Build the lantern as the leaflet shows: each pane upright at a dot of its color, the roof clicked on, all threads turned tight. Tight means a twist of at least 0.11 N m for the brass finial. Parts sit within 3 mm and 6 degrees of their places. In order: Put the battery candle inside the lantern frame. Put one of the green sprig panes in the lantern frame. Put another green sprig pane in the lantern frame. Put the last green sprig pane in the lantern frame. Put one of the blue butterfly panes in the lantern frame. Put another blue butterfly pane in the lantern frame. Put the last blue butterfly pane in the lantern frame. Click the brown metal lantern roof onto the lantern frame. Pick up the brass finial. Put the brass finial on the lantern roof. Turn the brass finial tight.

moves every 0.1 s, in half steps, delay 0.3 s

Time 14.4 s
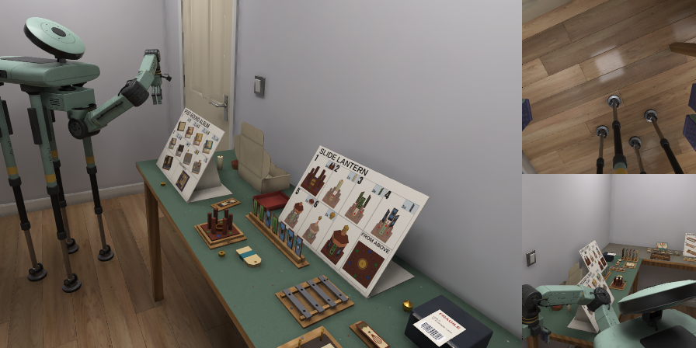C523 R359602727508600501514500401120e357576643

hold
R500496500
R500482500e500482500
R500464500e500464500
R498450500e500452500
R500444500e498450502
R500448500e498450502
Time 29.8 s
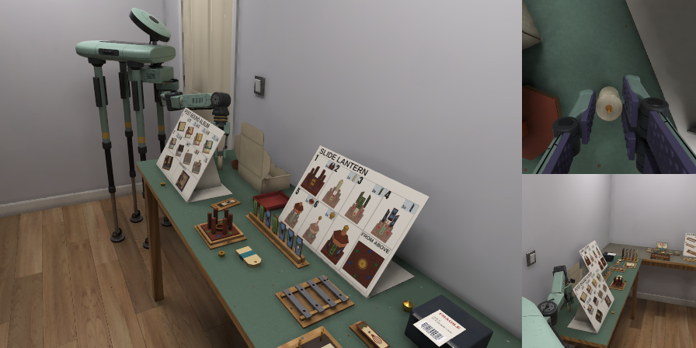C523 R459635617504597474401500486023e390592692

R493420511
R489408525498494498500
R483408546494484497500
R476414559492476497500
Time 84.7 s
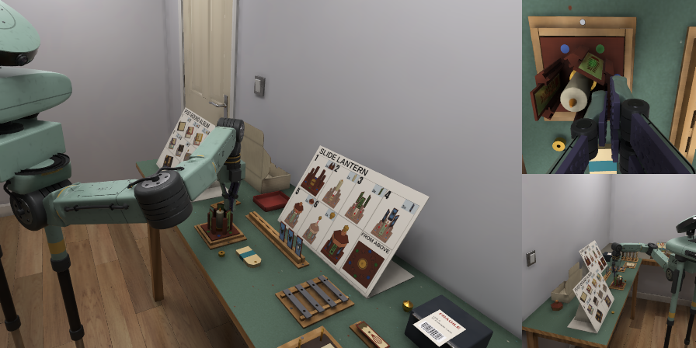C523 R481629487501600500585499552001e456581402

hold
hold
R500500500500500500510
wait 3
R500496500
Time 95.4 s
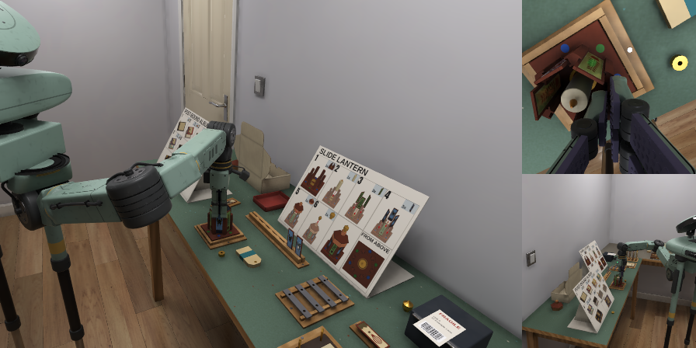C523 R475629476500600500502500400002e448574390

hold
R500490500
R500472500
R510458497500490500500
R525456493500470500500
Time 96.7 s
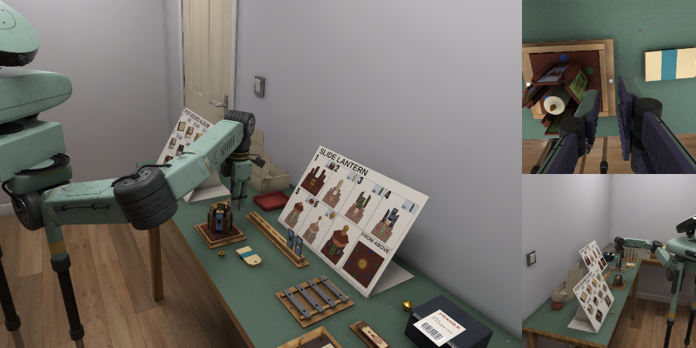C523 R489620472499600500553501415016e451577393

R559500486500434500500e506490519
R559500486500436498500
R559502486500434498500
R559502484500434498500
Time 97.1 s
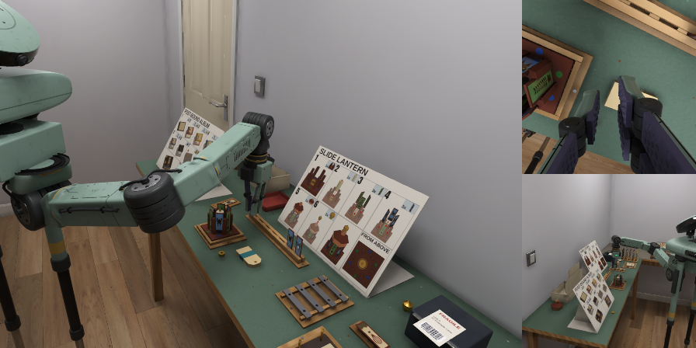C523 R502620469499600500586501449016e453579396

R559500486500434498500
R559500486500434498500
R557506486500436498500
R555514486500438498500
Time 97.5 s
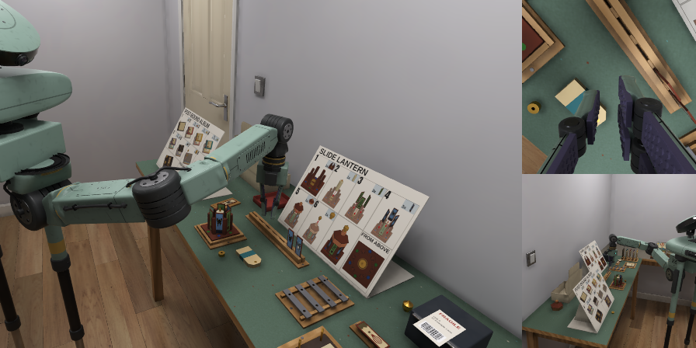C523 R514620466499600500600501493016e456580401

R545528489500448498500
R528542495500468498500
R514550499500484498500
R504544500
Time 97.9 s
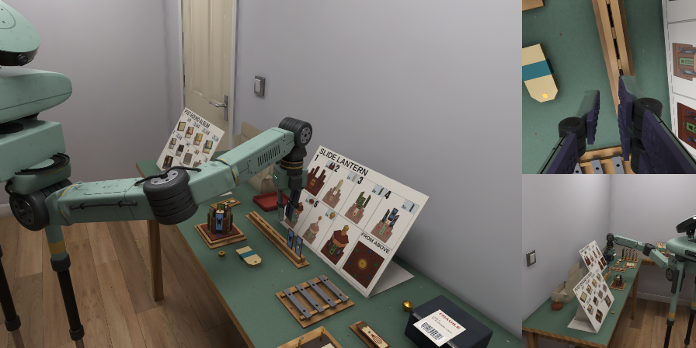C523 R526621463499600500592500538016e458582408

R500530500
hold
R500504500
hold
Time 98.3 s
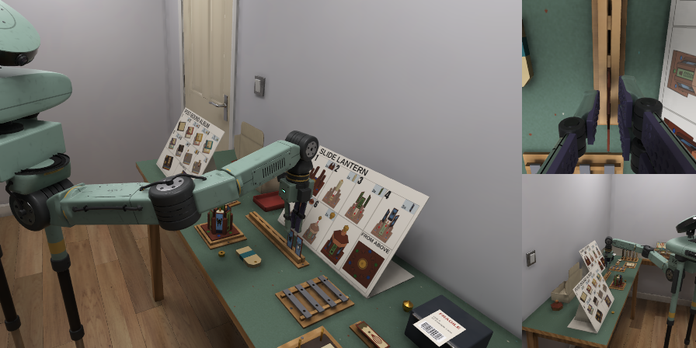C523 R530630463500600500585500552016e460587409

hold
R500498498
R500496498498500500484
hold
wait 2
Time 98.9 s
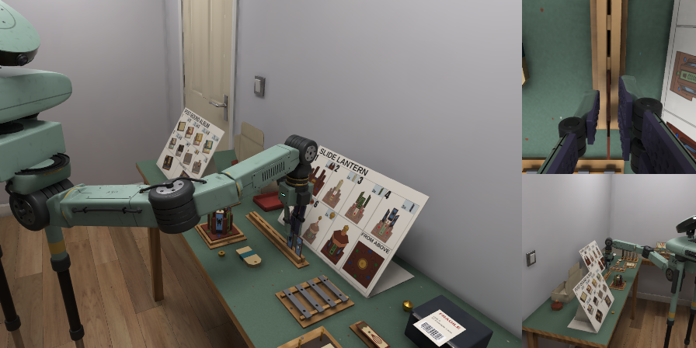C523 R530632463500600500585500552016e460588408

hold
hold
hold
hold
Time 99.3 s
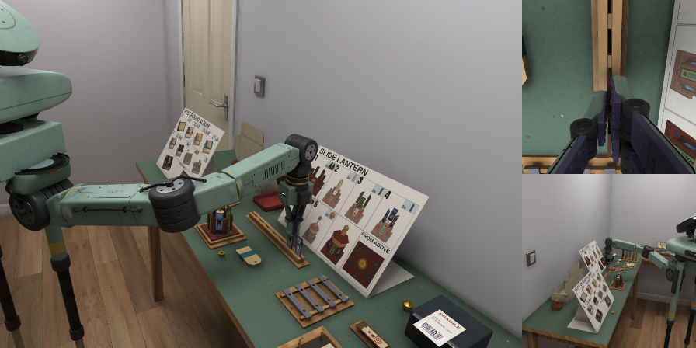C523 R530632463500600499585500552002e460587409

R500498500
R500482500
R500460502
R500434502
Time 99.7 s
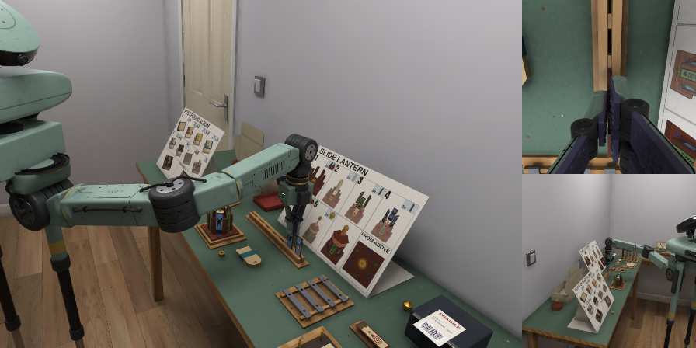C523 R530632463500600499585500552001e460587409

R498418502
R490414503502492500500
R479424506502480500500
R461448514502460500500
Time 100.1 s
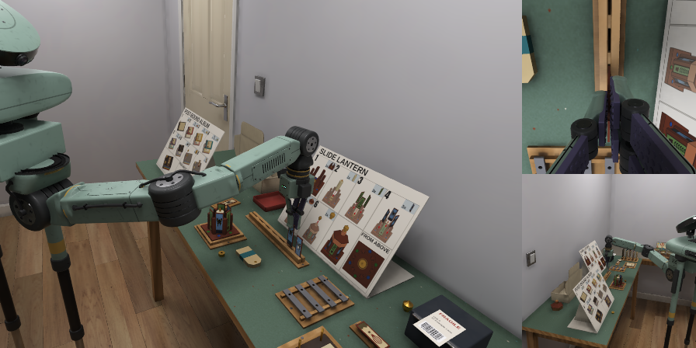C523 R530624463500600499585500552001e459584411

R444474522502446498500
R436490523502438498500
R432496523504436498500e486498457
R434500523504436498500e484490461
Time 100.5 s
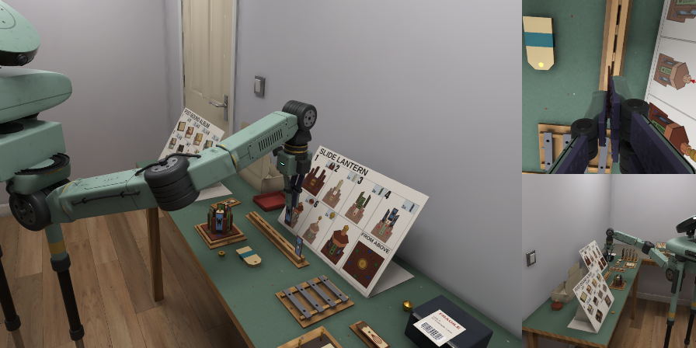C523 R525609464501600501577499564001e457576411

R434502523502436498500e484494465
R432502525502434498500
R434502525502436498500
R432502525502434496500
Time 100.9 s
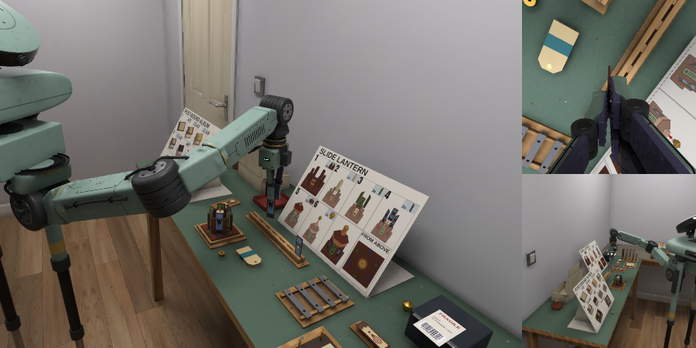C523 R512607469503600503541496591001e454575402

R432500523502434496500
R432500523502434496500e486490479
R434500523502436496500e486484483
R434500525501436494500
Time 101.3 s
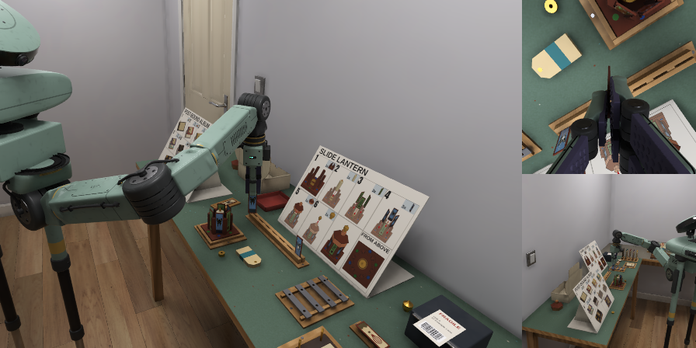C523 R498607474504600506496494600001e452576397

R432500525501436494500
R434502523499436494500
R436502523499438494500
R444510522499446494500
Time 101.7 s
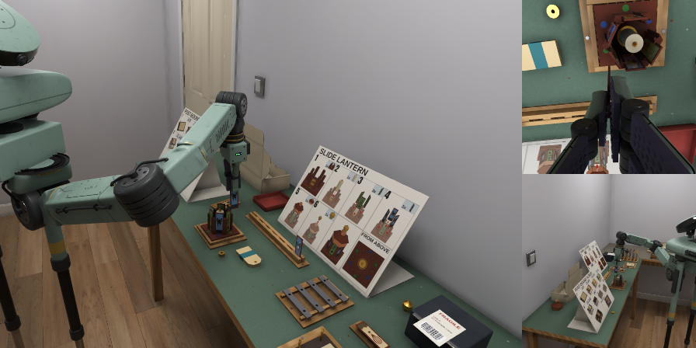C523 R484607479506599509450495586001e450575393

R455518517499458494500
R475526509502476498500
R490530505
R500522500500498500500
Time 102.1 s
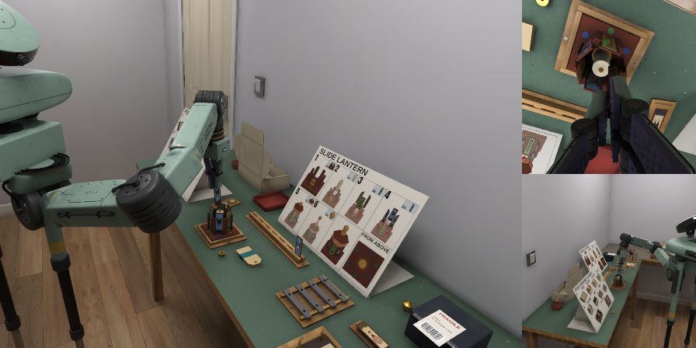C523 R471608484507599511418499557001e452579393

hold
R500500500500500500500
hold
hold
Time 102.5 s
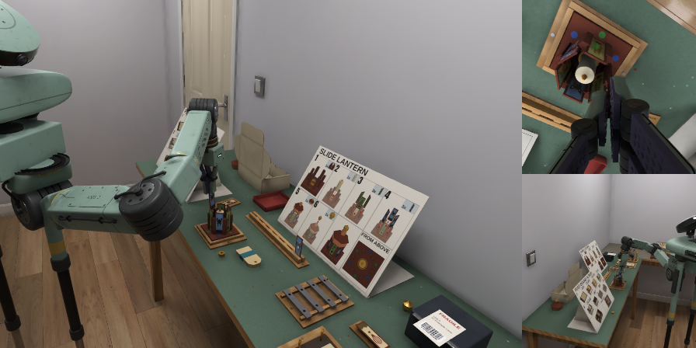C523 R467613485507599512412500548001e452583393

hold
R500502502
R500504502
R500506500
R500506498
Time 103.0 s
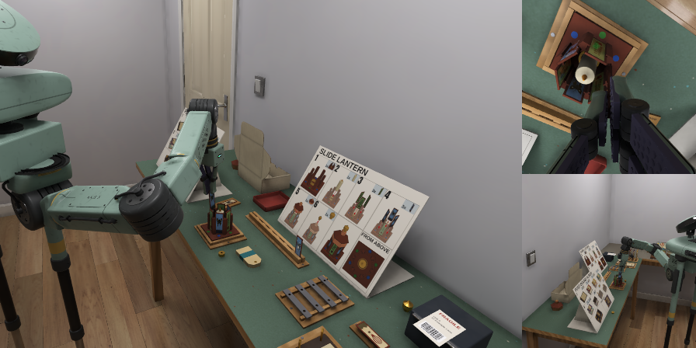C523 R467613485507599512412500548001e452583393

R500504496
R498502496
R498502498500502502500
R500504500498502502500
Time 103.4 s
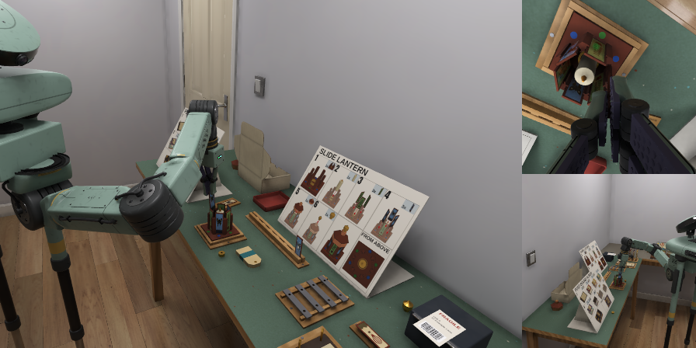C523 R467614485507599512412500548001e453583393

R502508502494500505500
R503508506490500505500
R503508506490500505500
R503506506490500505500
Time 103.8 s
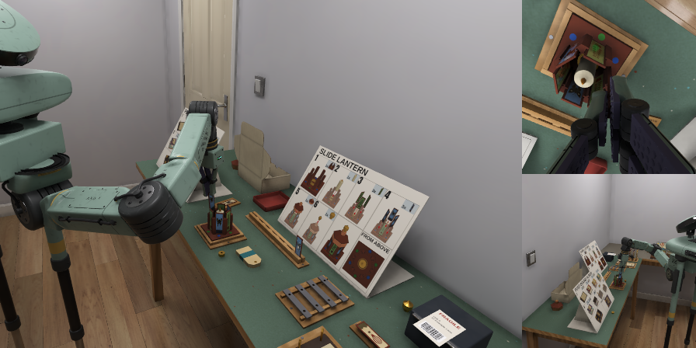C523 R467615485506599512412499548001e452583392

R505506506490500505500
R503508508490500505500
R503510506492500503500
R502510504494500503500
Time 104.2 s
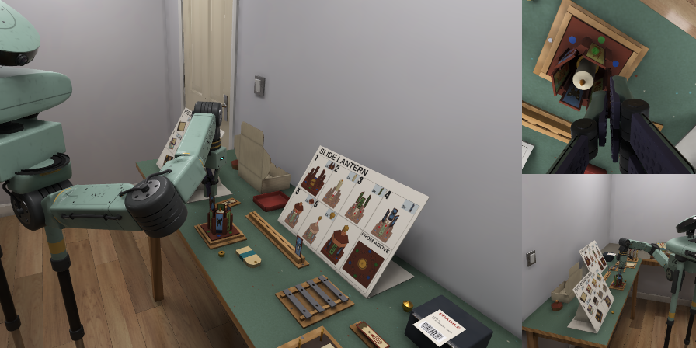C523 R468617486503600507412499548001e454582396

R502510502
R500512502
R500512500
R500512500
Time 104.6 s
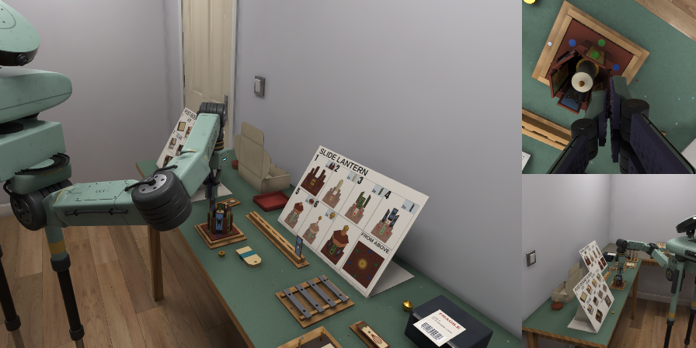C523 R469618487500600501412500548001e456581401

R500512500
R500512500
R500512500
R500512500
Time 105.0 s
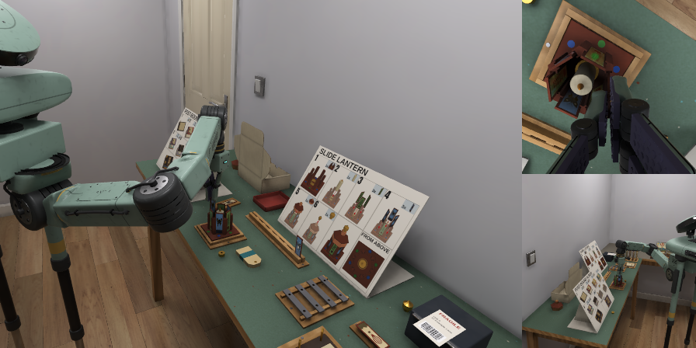C523 R469621487499600500412499548001e456582401

R500512500
R500510500
R500512500
R500512500
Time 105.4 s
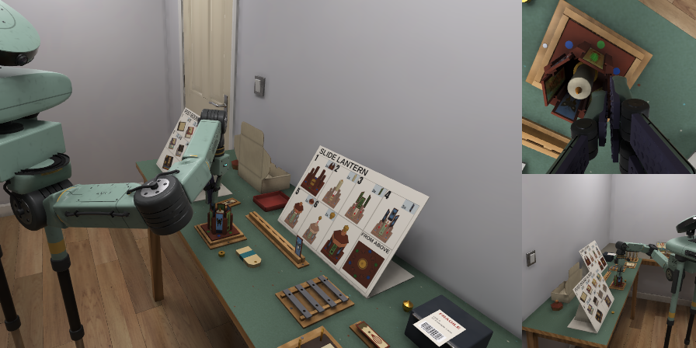C523 R469623487499600500412499548001e456584400

R500512500
R500510500
R500510500
R500512500
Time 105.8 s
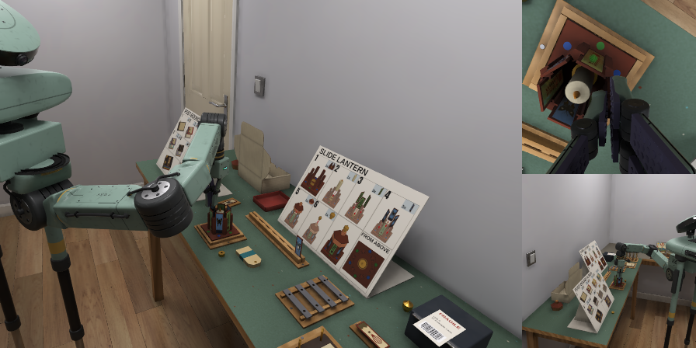C523 R469626487500600500412500548001e456585400

hold
R500504500
hold
hold
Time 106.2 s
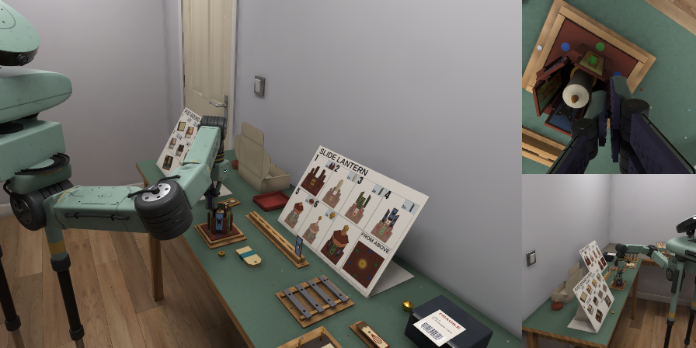C523 R469628487499600500412499548001e456586400

R500502500500500500510
hold
hold
hold
R500494500
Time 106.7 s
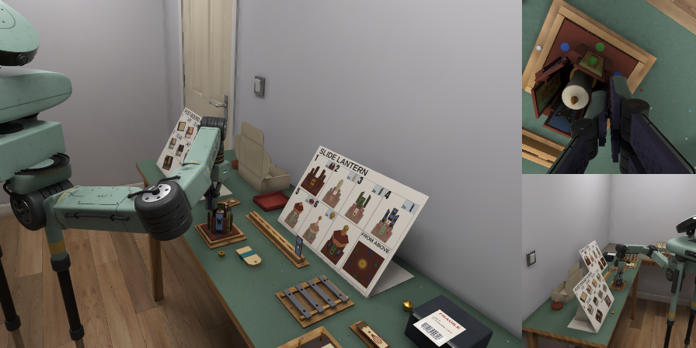C523 R469629487500600500412499548004e456586400

R500476500
R500456498
R502438496500506500500
R507430485500518498540
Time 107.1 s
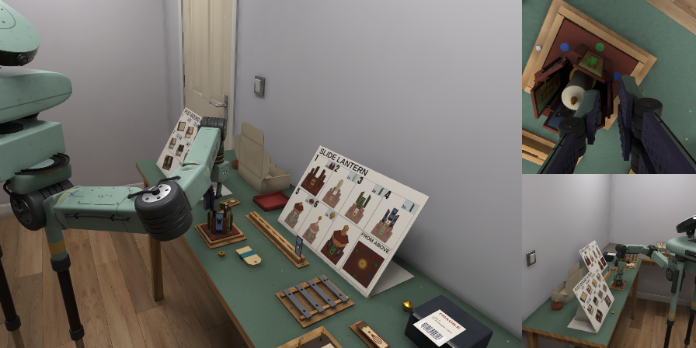C523 R469628487500600500412499548016e456586400

R514432462501542494540
R522438441503564492540
R527446427505580489540
R528456423507586489540
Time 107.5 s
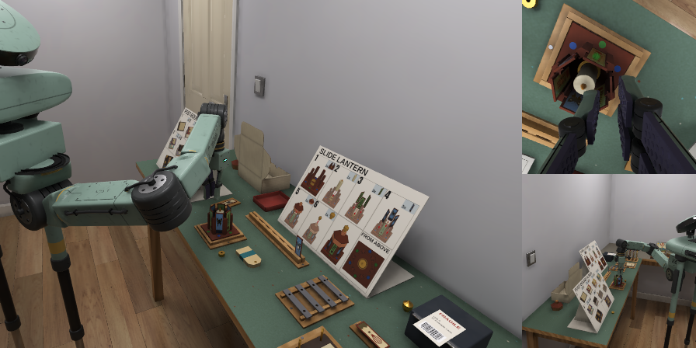C523 R469617486500600500415500553017e455580400

R528458419509588491540e439460434
R528458419511586491540
R526458417511588489538
R522460419513588489500
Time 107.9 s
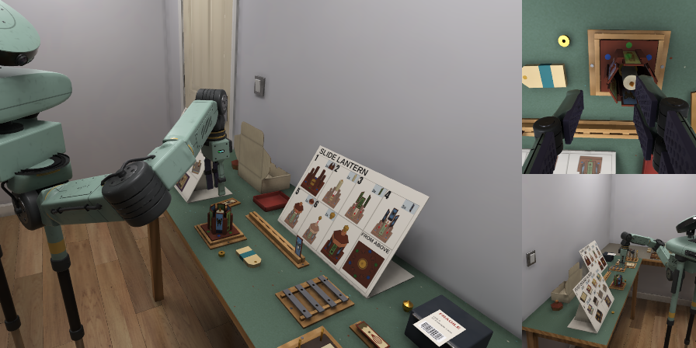C523 R474605472508600502455502589049e446572388

R518460418513588491500
R518462416515588490500
R516462416515586488500
R512462416515586488500e450500463
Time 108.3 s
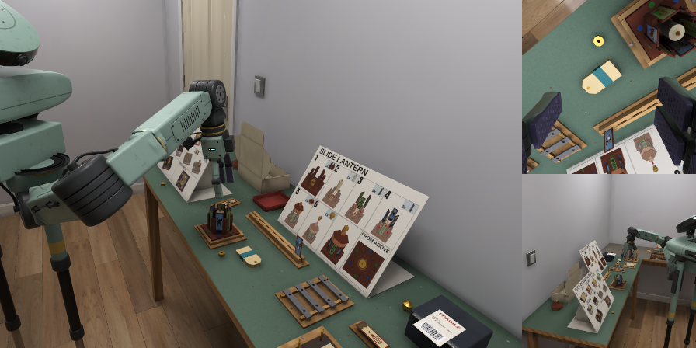C523 R480597455517598503516494598084e432565376

R507462413517586488500e452504465
R505466413519586488500
R503466411519586486500
R501464413518586484500
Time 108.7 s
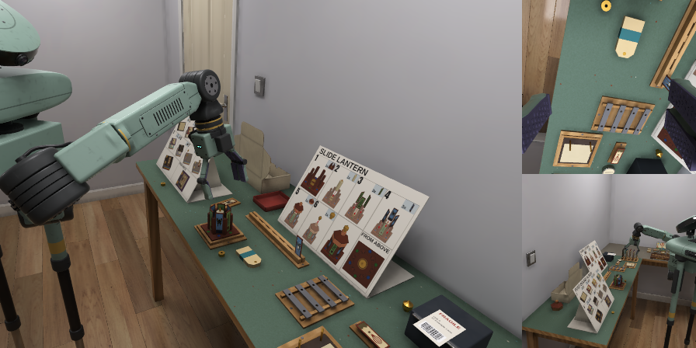C523 R483588437526597500571481568096e419561367

R499466414518584484500e445498477
R497468410520584484500e457512476
R493470408522584482500e451510477
R489472411522582482500
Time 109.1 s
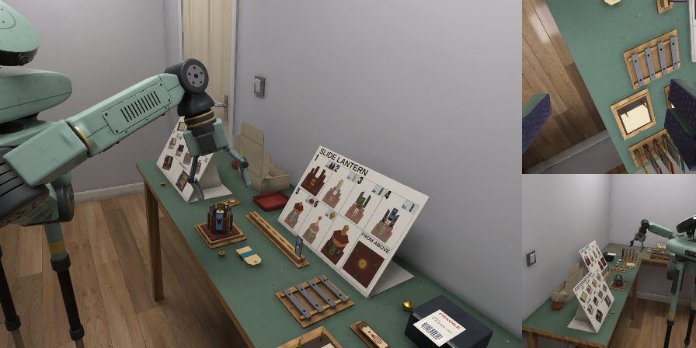C523 R484581419534594495594467512096e406559361

R485470411522582480500e448504483
R485472413522580478500e460516482
R483474409524582475500e454512485
R479474412524580475500e456512486
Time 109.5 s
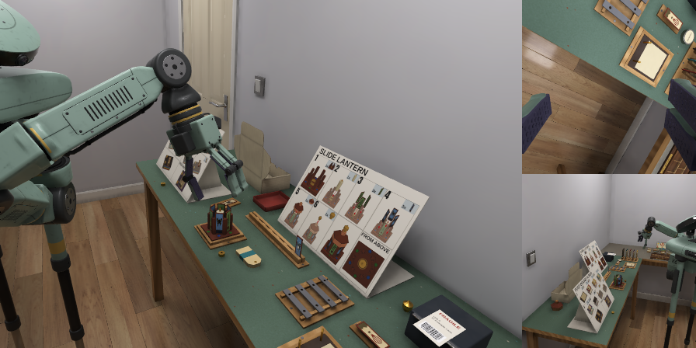C523 R482574400540591487577459451096e395560356

R473474412523578473500e455510489
R471476411523578473500e458516486
R469476413523576471500e457512490
R467476413523576470500e451508493
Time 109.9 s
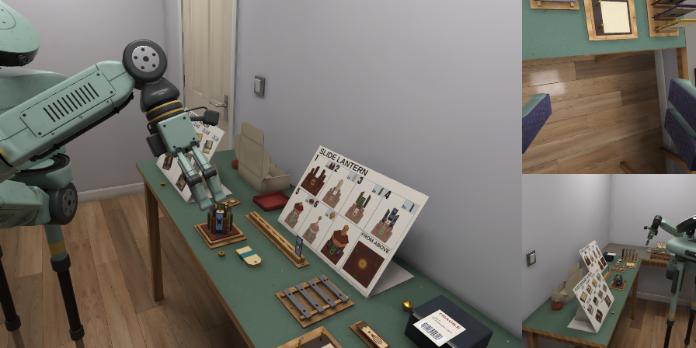C523 R479569381545586477529462412096e386563353

R463478411521576468500e445504498
R461478414521574466500e447506497
R462478419521568466500
R467480429519560468500
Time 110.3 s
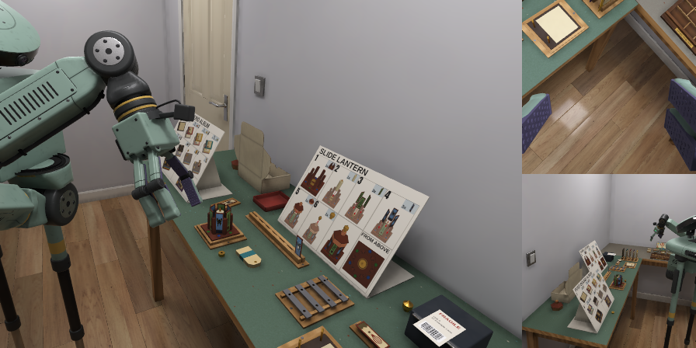C523 R472564363547582466470479407096e377565351

R477486448513544475500e460494506
R485492467506526483500e471492507
R492496485503512492500
hold
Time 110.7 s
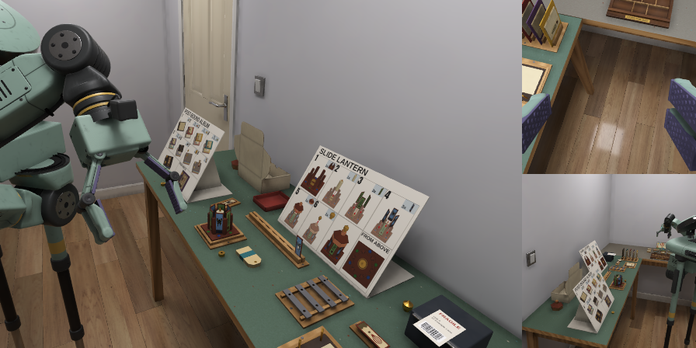C523 R464559346547576455427505432096e367566350

hold
hold
hold
Re519518490
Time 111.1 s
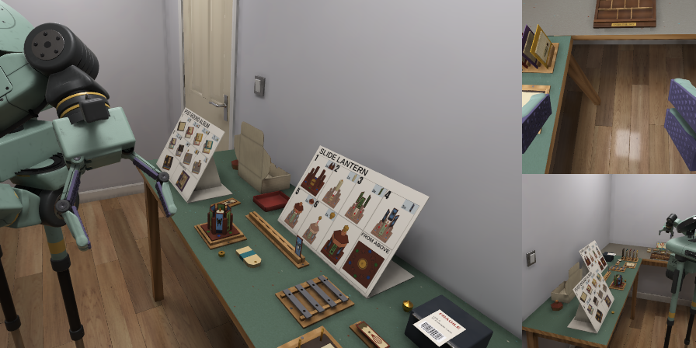C523 R462558341547574452420513442096e363566351

Re534536480
Re534532482
hold
hold
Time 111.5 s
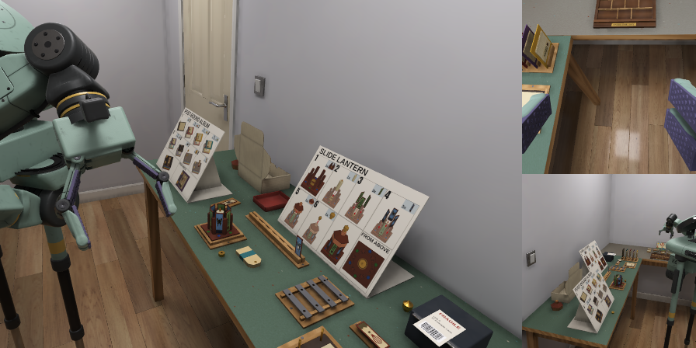C523 R462558341547574452420513441096e364567350

hold
hold
hold
B499501500
B498504500
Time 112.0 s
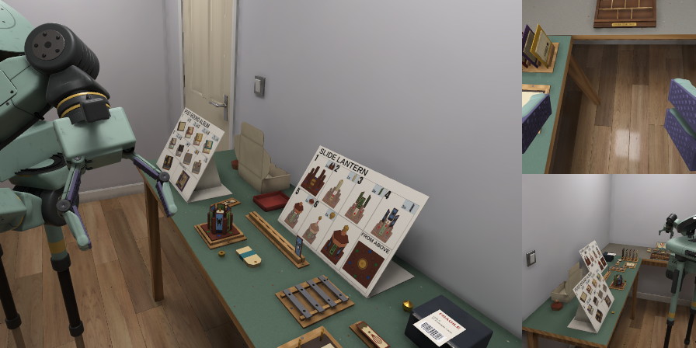C523 R462558341547574452420513442096e368571348

B496507500
B495509500
B494512500
B492514500
B491517500
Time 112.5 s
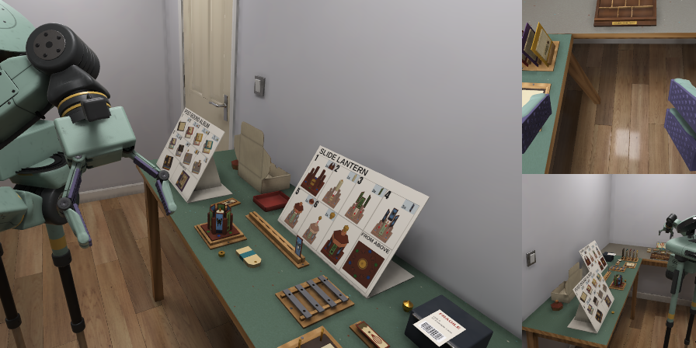C523 R462558343547574452420513442096e368571350

B489519500
B488522499
B487524499
B486526500
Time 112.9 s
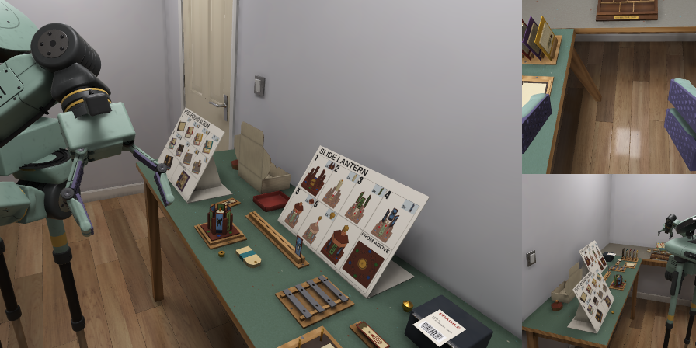C523 R459558350547574452420513442096e365571356

B485528500
B483530500
B482532499
B481534499
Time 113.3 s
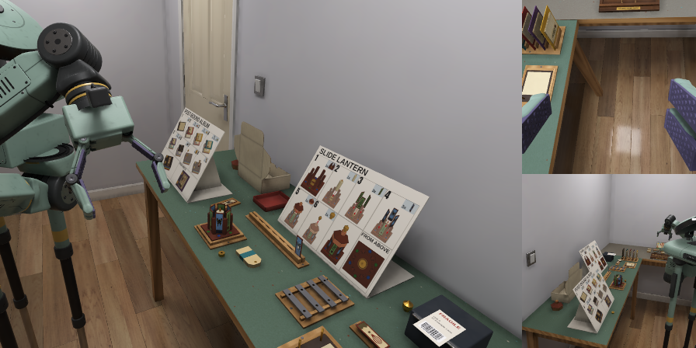C523 R455558361547574452420513442096e361571366

B481536499
B479538500
B478540500
B477541500
